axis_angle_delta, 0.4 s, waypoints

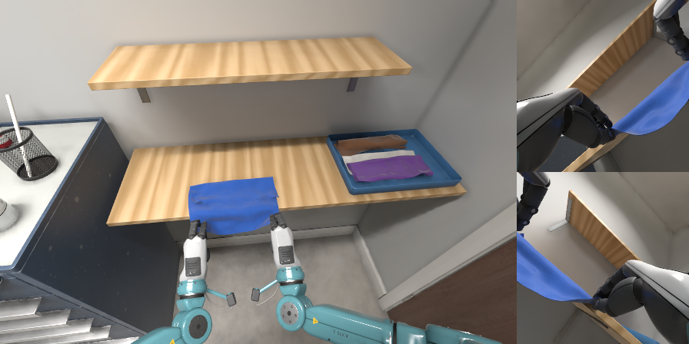R 469 -92 3, 93 -1 -38, 38 -1 93, 0, tips 15 39 125, 20 49 125, 6 46 125. L 468 103 1, 93 -1 -37, -37 0 -93, 3, tips 16 -34 125, 21 -52 126, 4 -52 126. Base. Camera 140 -9 562, 67 -8 -74, -12 -99 0

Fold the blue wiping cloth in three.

right thumb: 0.3 2.5 -1.0; index: -0.1 -1.7 -0.8; middle: -0.1 -0.8 -0.5
left position: 0.0 0.0 -0.3; rotation: 0.12 0.99 0.00 0.5; gripper: 0.0; thumb: 0.0 -0.8 0.0; index: 0.0 0.5 -0.2; middle: 0.0 0.6 -0.1
base: 0.0 0.0 0.0
